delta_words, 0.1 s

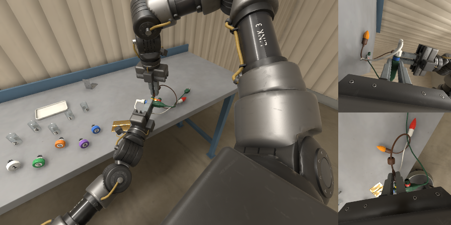R -60 358 528, 3 99 10, 96 0 -28, 8. L -73 380 476, 28 -22 93, -6 -97 -21, 18. Camera 487, 0 67 74, 100 0 0

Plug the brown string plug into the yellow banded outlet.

R left 2 down 1 near 3 tipaway 0 close 8 L away 1 close 18
